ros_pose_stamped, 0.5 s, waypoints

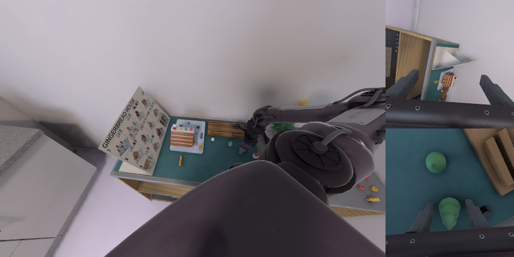R 226 -519 31, 0 0 -100, 26 -96 0, 55. L 262 438 365, 66 -56 -50, 45 -23 86, 110. Base. Head -38 52. Camera 111 -47 715, 49 -38 -79, -61 -79 0
right_pose: {position: {x: 0.2263, y: -0.5190, z: 0.0306}, orientation: {x: -0.991, y: -0.133, z: 0.000, w: 0.001}}
right_gripper: {position: 0.0547}
left_pose: {position: {x: 0.2621, y: 0.4383, z: 0.3651}, orientation: {x: 0.763, y: 0.409, z: 0.184, w: 0.465}}
left_gripper: {position: 0.1100}
base: {forward: 0.0000, left: 0.0000, turn_left: 0.000}
head: {pan: -0.662, tilt: 0.907}

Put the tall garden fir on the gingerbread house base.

right_pose: {position: {x: 0.2262, y: -0.5188, z: 0.0307}, orientation: {x: -0.990, y: -0.140, z: -0.001, w: 0.000}}
right_gripper: {position: 0.0147}
left_pose: {position: {x: 0.2613, y: 0.4383, z: 0.3653}, orientation: {x: 0.763, y: 0.409, z: 0.184, w: 0.465}}
base: {forward: -0.0005, left: -0.0001, turn_left: 0.000}
head: {pan: -0.657, tilt: 0.907}
